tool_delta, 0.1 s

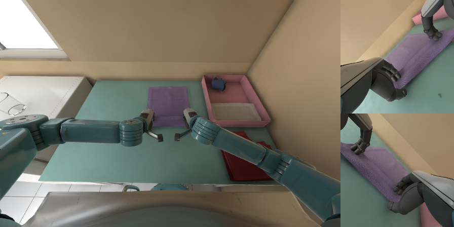R 81 494 289, -1 99 15, -9 -15 98, 31, tips 15 24 124, 21 70 125, 4 70 125. L -96 494 283, 1 99 15, -5 15 -99, 32, tips 15 -23 124, 21 -70 125, 4 -70 125. Base. Head 0 55. Camera 1333, 0 82 57, 100 0 0

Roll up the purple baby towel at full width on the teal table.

R500500501500500500501t500501500i500499500m500499500 L500500501500500500501t500499500i500500500m500501500 B500500500
